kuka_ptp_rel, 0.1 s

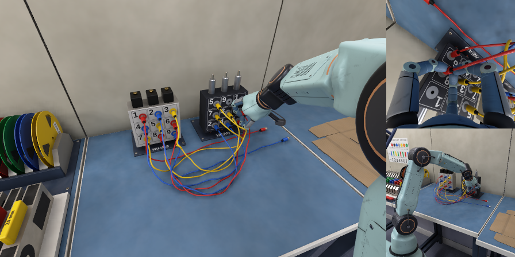R joints 23 6 101 40 30 -151, 570 -162 97, 64 1 -77, -14 98 -10, 9, tips 0 -16 134, 9 8 130, -4 9 131. Torso joints 107. Base. Head -18 38. Camera 75 183 488, 75 -24 -62, -31 -95 0

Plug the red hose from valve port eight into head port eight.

PTP_REL {A1 0.02, A2 -0.06, A3 0.11, A4 0.38, A5 -0.17, A6 -0.24}
GRIP(0.0)
